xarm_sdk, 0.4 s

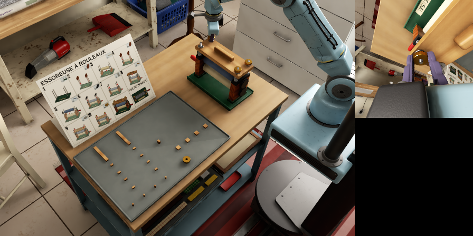R 617 97 207, 0 0 -100, -72 69 0, 26. Base. Camera -169 1056 1168, 45 -43 -78, -69 -72 0
arm.set_servo_cartesian([616.9, 96.9, 206.5, -179.9, 0.1, -133.6])
arm.set_gripper_position(306)
base.move(0.0, 0.0, 0.0)

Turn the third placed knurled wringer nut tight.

arm.set_servo_cartesian([613.4, 94.4, 207.5, -179.9, 0.1, -153.6])
arm.set_gripper_position(0)
base.move(0.0, 0.2, 0.0)
